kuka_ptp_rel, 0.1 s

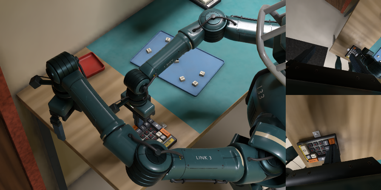R joints 91 -9 -104 61 -82 79 -4, 475 107 48, 0 0 -100, 96 -28 0, 1. L joints 120 43 -103 64 -73 106 -159, 537 339 305, 0 0 -100, 0 -100 0, 110. Torso joints 385. Base. Camera 0 896 1340, 31 -54 -78, -88 -48 -2

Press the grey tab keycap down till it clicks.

R: PTP_REL {A1 0.48, A2 0.92, A3 0.26, A4 0.81, A5 0.22, A6 0.36, A7 -0.17}
R: GRIP(23.0)
L: PTP_REL {A1 -0.15, A2 -0.12, A3 -0.03, A4 -0.30, A5 -0.02, A6 -0.05, A7 -0.19}
